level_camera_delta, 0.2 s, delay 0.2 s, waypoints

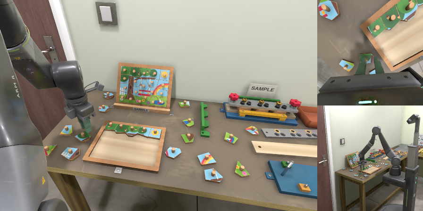R -265 473 487, 0 100 1, 77 0 -64, 23. Base. Camera 1331, 1 60 80, 100 -2 0

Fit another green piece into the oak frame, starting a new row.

R478511499499500501500 B500500500
